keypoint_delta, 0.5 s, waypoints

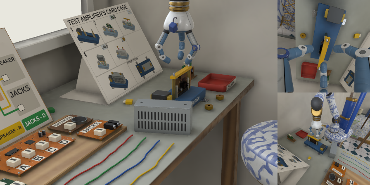R 112 353 1351, 0 100 0, -71 0 71, 51, tips 0 -35 140, 29 16 139, -28 16 139. Camera 503, -1 32 95, 100 2 0

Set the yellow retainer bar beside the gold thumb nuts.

R510539535523499513483499489t500496500i504503500m496503501
